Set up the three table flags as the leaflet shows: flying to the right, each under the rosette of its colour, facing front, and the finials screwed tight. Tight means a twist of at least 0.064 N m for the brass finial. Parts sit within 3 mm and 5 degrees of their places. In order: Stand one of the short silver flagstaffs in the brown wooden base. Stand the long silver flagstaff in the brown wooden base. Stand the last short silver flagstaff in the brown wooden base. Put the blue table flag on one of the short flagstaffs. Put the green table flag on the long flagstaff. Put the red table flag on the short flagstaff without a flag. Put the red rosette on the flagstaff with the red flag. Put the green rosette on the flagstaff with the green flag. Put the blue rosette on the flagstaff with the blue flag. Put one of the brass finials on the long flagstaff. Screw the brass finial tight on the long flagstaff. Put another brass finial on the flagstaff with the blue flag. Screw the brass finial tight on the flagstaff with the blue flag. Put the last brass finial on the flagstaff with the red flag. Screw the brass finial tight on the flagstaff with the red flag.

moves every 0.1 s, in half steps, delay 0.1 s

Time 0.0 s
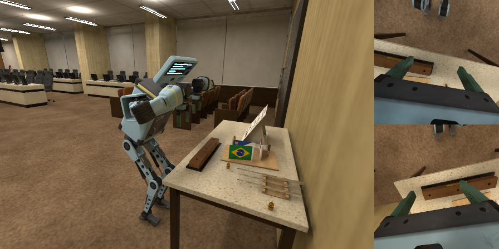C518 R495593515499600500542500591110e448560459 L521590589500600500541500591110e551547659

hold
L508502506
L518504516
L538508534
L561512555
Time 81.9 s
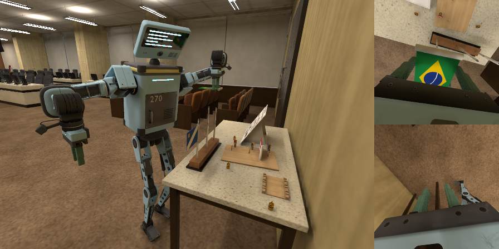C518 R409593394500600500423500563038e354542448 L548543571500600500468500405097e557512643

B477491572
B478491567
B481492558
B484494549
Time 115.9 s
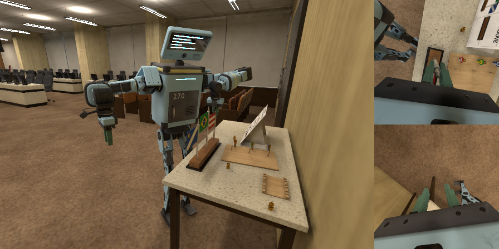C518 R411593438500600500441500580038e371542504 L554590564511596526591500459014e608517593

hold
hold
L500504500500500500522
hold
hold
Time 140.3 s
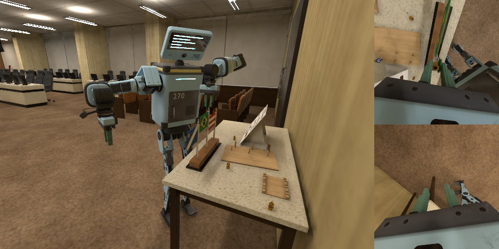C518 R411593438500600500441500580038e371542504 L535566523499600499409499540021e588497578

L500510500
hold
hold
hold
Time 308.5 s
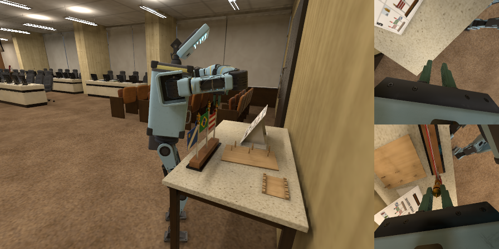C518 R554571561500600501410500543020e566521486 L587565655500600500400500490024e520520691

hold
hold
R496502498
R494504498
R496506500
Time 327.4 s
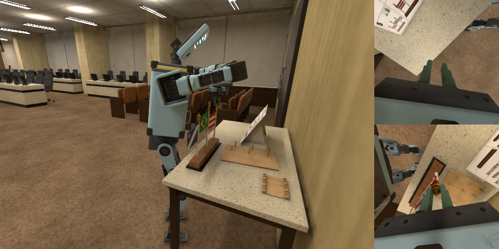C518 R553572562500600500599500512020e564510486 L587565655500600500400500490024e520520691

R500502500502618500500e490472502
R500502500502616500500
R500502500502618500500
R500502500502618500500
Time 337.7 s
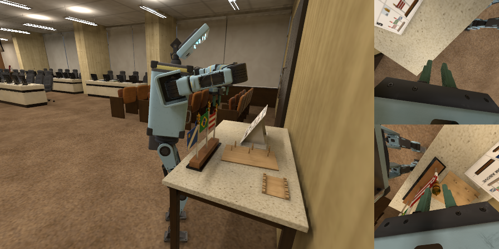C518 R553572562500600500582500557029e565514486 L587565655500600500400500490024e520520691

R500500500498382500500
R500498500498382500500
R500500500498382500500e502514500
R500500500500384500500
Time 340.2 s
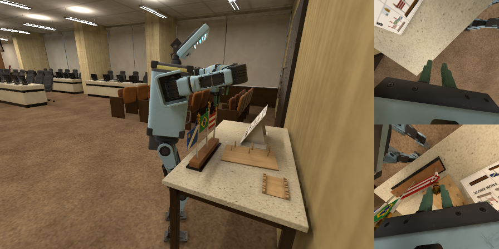C518 R553572562500600500577500564020e565515486 L587565655500600500400500490024e520520691

R500500500502618500500
R500500500502616500500e492472502
R500502500502616500500
R500502500502618500500
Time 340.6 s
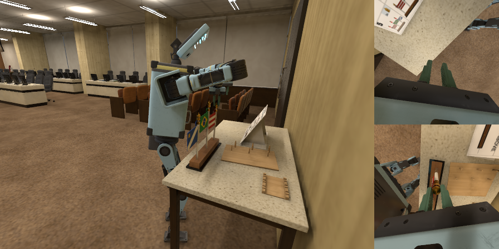C518 R553572562500600500598500482020e564510486 L587565655500600500400500490024e520520691

R500502500500614500500
R500502500500602500500
R500502500502588500500e490476504
R500502500502582500500
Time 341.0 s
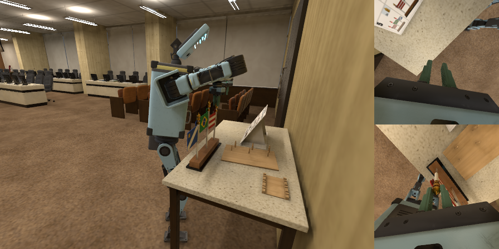C518 R553572562501600500550500413020e561503487 L587565655500600500400500490024e520520691

R500502500502582502500
R502500500500582502500
R502500500500580500500
R500500500500580500500
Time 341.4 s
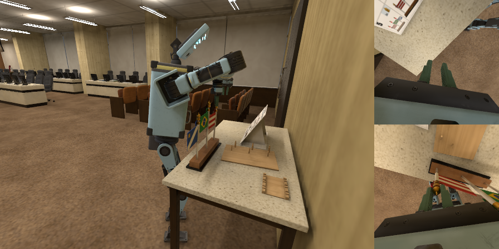C518 R553572562500600500499500400020e560501487 L587565655500600500400500490024e520520691

R500500500502580500500e488472506
R500500500502582500500
R500500500500582500500
R500500500500582500500
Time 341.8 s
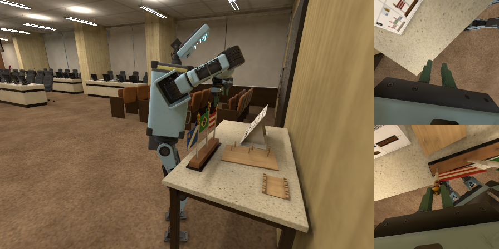C518 R553572562501600500437501422020e557494489 L587565655500600500400500490024e520521691

R500500500500576500514
R500500500500546500500
R500500500500516500500
hold
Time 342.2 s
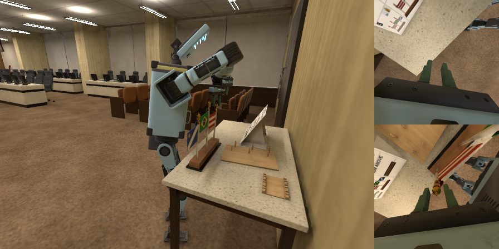C518 R553572562501600500414501450034e556491490 L587565655500600500400500490024e520521691

hold
hold
R500500500500452500496
R500500500500406500500
R500500500500386500500
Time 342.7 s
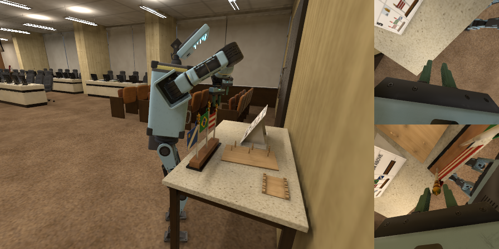C518 R553572562501600500421501439030e556492490 L587565655500600500400500490024e520521691

R502500500498386500500
R500500500498384500500
R500500500498386500500e510526494
R500500500498386500503
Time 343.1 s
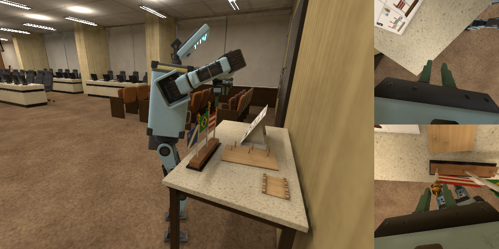C518 R553572562500600500505500400030e561501487 L587565655500600500400500490024e520520691

R500500500500384500500
R500502500500386500497
R500500500498386498500
R500500500498386498500e506518500
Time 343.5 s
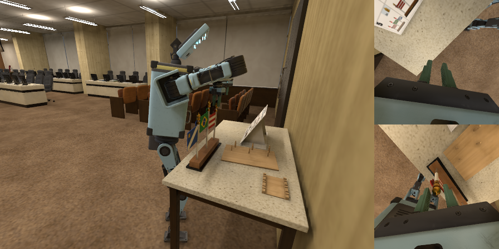C518 R553572562500600500579500438029e563508486 L587565655500600500400500490024e520520691

R500500500498386500500
R500500500500386500500
R500500500500394500496
R500500500498432500500
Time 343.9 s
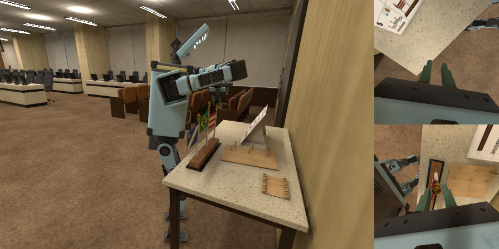C518 R553572562501600501598499518025e564512486 L587565655500600500400500490024e520520691

R500500500498476500496
hold
R500500500500500500496
hold
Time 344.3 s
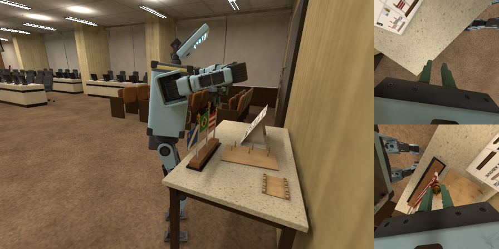C518 R553572562501600500593499538020e564513486 L587565655500600500400500490024e520520691

hold
hold
R500500500502546500496
R500500500502590500500e494478500
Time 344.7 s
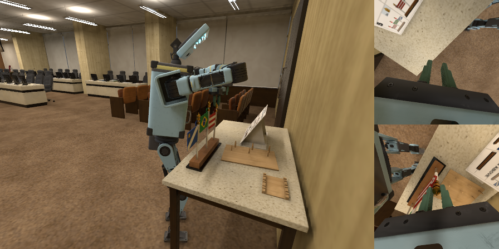C518 R553572562501600500594499534020e564513486 L587565655500600500400500490024e520520691

R500500500502606500500
R500500500500606500500
R500500500500608500500
R500500500502606500500e490474502
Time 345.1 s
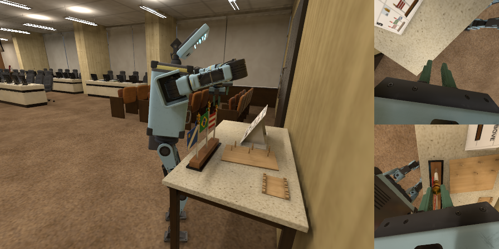C518 R553572562501600500595499468020e563509486 L587565655500600500400500490024e520520691

R500500500502596500506
R500500500502588500500
R500500500502582500500
R500500500502582500500
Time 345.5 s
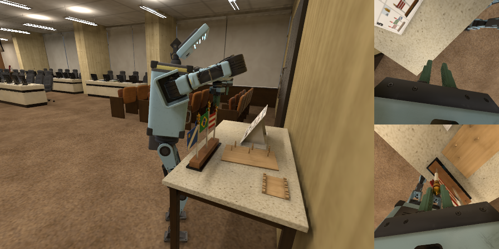C518 R553572562501600500550500413020e561504487 L587565655500600500400500490024e520520691

R500500500500582502500e490474506
R500500500500580502500
R500500500500580500500
R500500500502580500500
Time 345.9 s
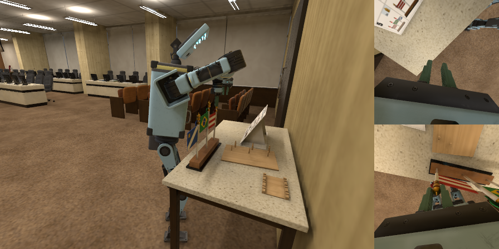C518 R553572562500600500484500401020e559498488 L587565655500600500400500490024e520520691

R500500500502580500500
R500500500500580500500
R500500500500582500500
R500500500500576500514
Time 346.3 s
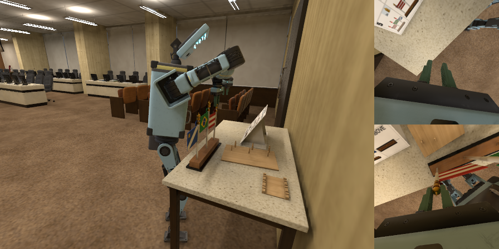C518 R553572562501600500432500427020e557494489 L587565655500600500400500490024e520520691

R500500498500548500500
hold
hold
hold
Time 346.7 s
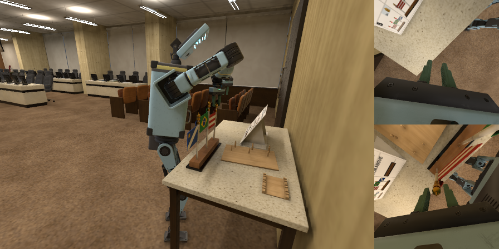C518 R553572562501600500414501450034e556492490 L587565655500600500400500490024e520520691

hold
R500482500
R500462500
R500434502
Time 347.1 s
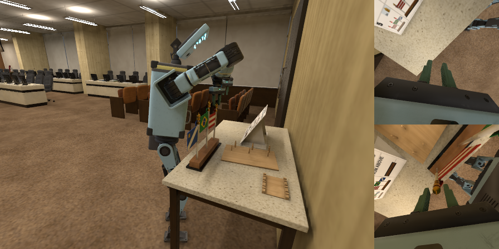C518 R553568562501600500414501449034e555490489 L587565655500600500400500490024e520520691

R500414500500500500506
R500400500
R498406500
R498442500
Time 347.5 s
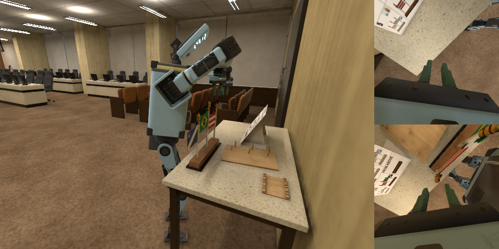C518 R553548562501600500414501449040e550483486 L587565655500600500400500490024e520520691

R500482500
hold
R500500500
hold
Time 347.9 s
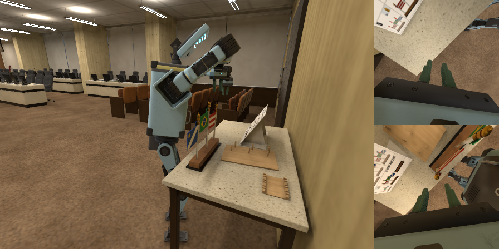C518 R553546562501600500414501449040e549483486 L587565655500600500400500490024e520520691

hold
hold
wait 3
R502502500
R504502500
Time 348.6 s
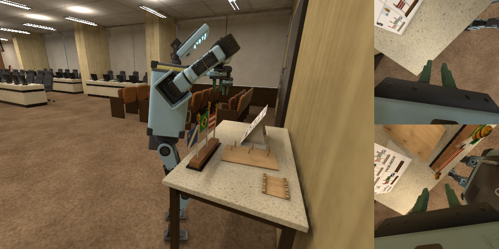C518 R553546562501600500414501449040e549483486 L587565655500600500400500490024e520520691

hold
hold
hold
B496499501
B484496503
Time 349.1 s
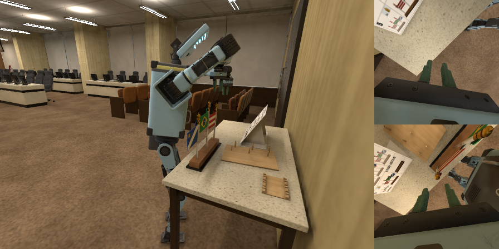C518 R554546562501600500414501449040e549483486 L586565655500600500400500490024e519520690

R496498500 B470492505
B461490507
B463490506
B475493504
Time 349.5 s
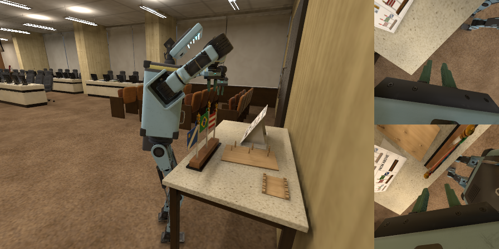C518 R540546559501600500415501448040e540483483 L572565652500600500401500489024e507520688

hold
R518506504
hold
hold
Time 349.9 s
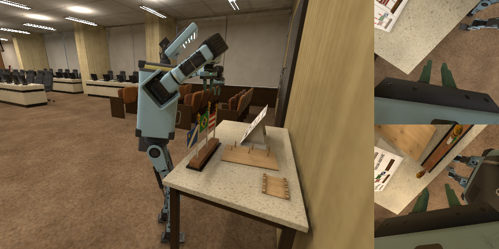C518 R538547558500600500415500448040e534483481 L569566652499600500401499488024e500520686

hold
hold
hold
hold
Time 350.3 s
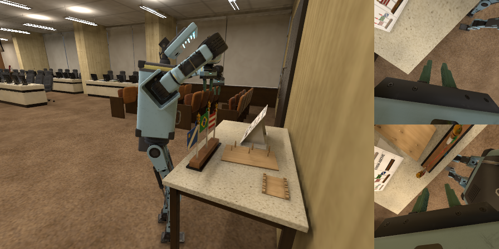C518 R537546558501600500415501448040e534483481 L568565651500600500401500488024e500520686

hold
hold
R498504492500470498500
R502518484500442498500 L500502500
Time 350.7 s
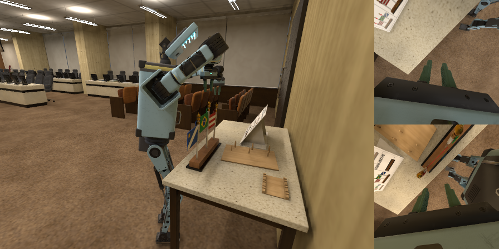C518 R537546558501600500416501445040e534483481 L568565651500600500401500488024e500520686

R506528480498430500500
R508530480498430500500
R506530482500430500500
R504530482500430500500
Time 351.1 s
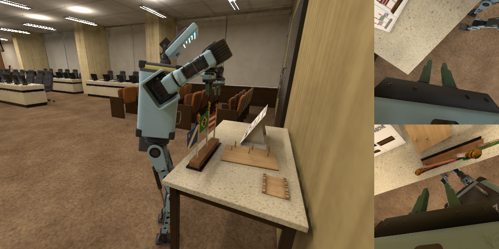C518 R538552554501600500454501411040e538490478 L568566651500600500401500488024e500520686

R504532482498430500500
R506530482498430498500
R508530482498430500500
R506530482498430500500
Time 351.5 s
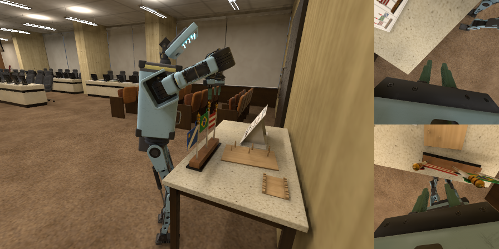C518 R539559549501600500512500401040e543500472 L568565651500600500401500488024e500520686

R506532482498430500500
R506532482498430500500e506528482
R506530482500430500500
R506528482500430500500
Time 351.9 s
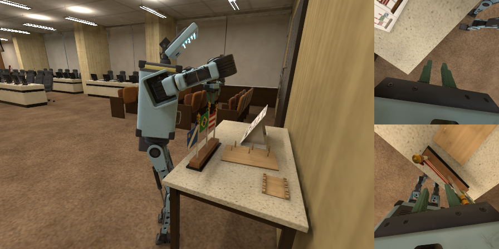C518 R541565546501600500555499416040e545506470 L568565651500600500401500488024e500520686

R504528484498436500500
R504524486498448498500
R504514492500466498500
R502506496500484500500
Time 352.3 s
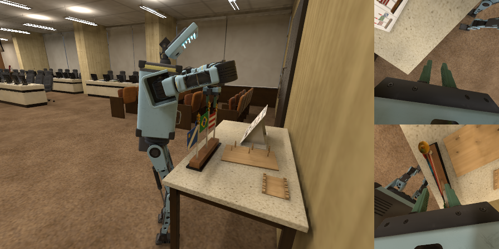C518 R542571542502600500586499449040e546513466 L568565651500600500401500488024e500520686

hold
hold
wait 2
R498500500
hold
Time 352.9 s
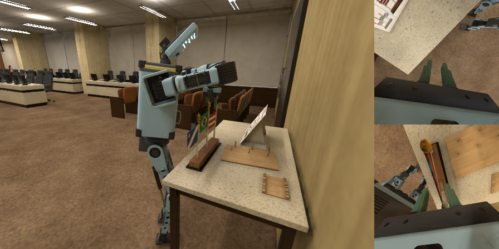C518 R542571542501600500587499451040e546513466 L568565651500600500401500488024e500520686

hold
hold
R500516498500500502494 L490494504500500500504
R500530498 L478488510500500498507
R498536498500500502494 L460490520
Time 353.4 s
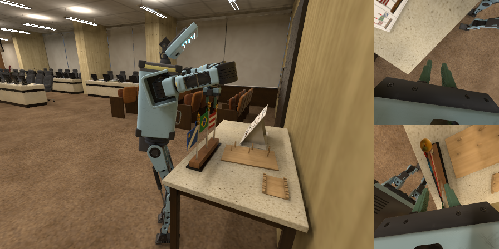C518 R542574542501600500587500451034e546515465 L566565652500600500401500488031e498520687

R498536498 L446496527500500500506
R498538498500500500494 L436500533500500500500
R500540500 L430502535500500500506
R500536500500500500496 L426502535
